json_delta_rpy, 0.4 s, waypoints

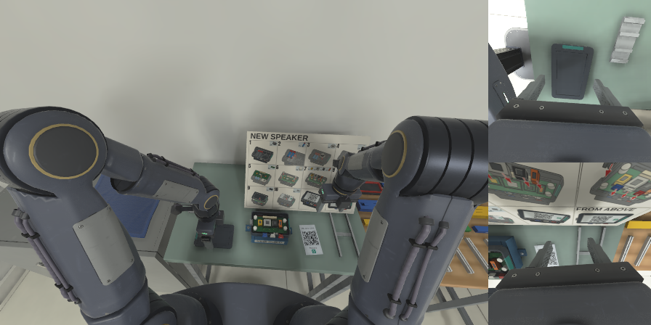R 426 -274 72, 0 0 -100, 10 -99 0, 69. L 328 130 51, 0 0 -100, 100 0 0, 95. Base. Camera 52 5 695, 68 5 -73, 7 -100 0

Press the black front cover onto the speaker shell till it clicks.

{"right": {"position": {"x": -0.2, "y": -0.1, "z": 0.0}}, "left": {"position": {"x": 1.2, "y": 7.1, "z": -7.4}, "rotation": {"roll": 0.2, "pitch": -0.2, "yaw": 0.0}}}
